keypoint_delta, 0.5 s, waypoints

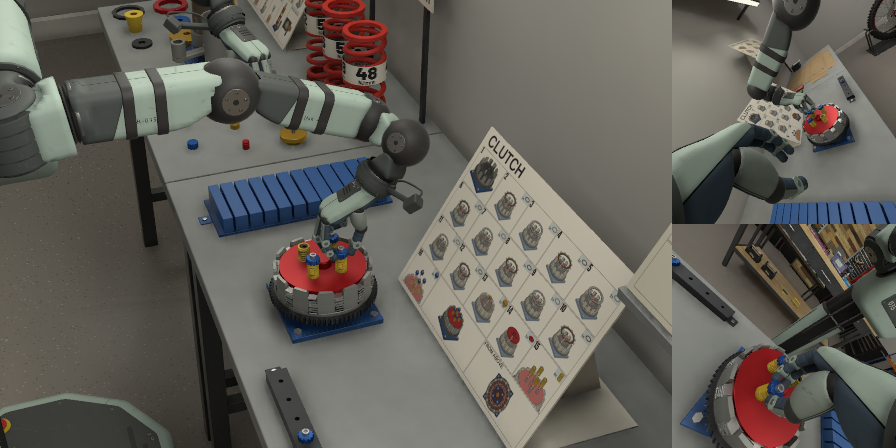R 1 935 1278, 0 100 0, -99 0 -12, 15, tips 12 26 104, 20 53 106, 5 54 105, -8 36 47. L -152 801 1535, 4 97 -26, -76 20 62, 29, tips 13 -18 105, 20 -60 105, 5 -60 106, -8 -34 55. Base. Camera 1054, -1 57 82, 100 1 0

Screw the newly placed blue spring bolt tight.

R500495499506501499496501502t499498499i500502499m500502500r500500500 L500500501503498497496500502t500500500i500500500m500500500r500500499 B500500500
